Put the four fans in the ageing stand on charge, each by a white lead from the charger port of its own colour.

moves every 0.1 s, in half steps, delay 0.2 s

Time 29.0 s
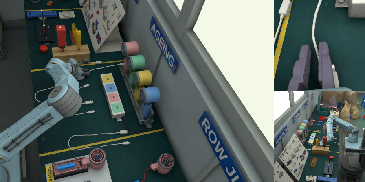C550 R475751480570555546555500417014e464689386

R495466456
R491468432e496452440
R490466417500500500513e495448428
R492466412e486444423
R490470419e481450427
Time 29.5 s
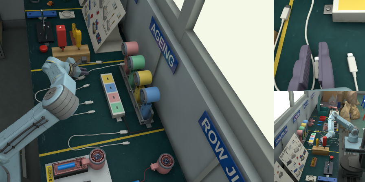C550 R473742468570555546555500417014e462678373

R491480428500500500500e482460439
R492496450e489476461
R492514476e499496490
R496522494e504508506
Re504506506
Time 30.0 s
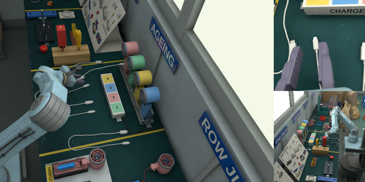C550 R471737450570554547556500417027e459669359

hold
hold
hold
hold
R507516514500500500497
R516532525
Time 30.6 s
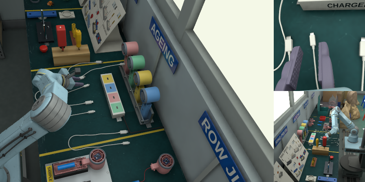C550 R470740449570555546555500417027e459670360

R524542532
R522542530500502500500e529546534
R516536523
R509526513
R502520504
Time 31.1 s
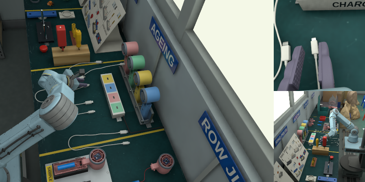C550 R475749456570555546555500416024e465680368

R502520502
R500510500
hold
hold
R500500500500500500477
